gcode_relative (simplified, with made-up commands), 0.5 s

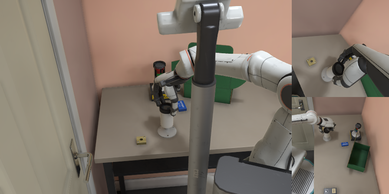R 328 373 136, 1 -2 -100, 61 79 -1, 67, tips 22 22 177, 34 110 178, 9 110 178, -14 57 94, -31 55 85. Base. Camera -612 58 854, 76 33 -56, 36 -93 -5

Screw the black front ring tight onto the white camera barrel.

G91 G1 X0.2 Y0.4 Z0.2 A0.1 B0.3 C25.0 S67.0
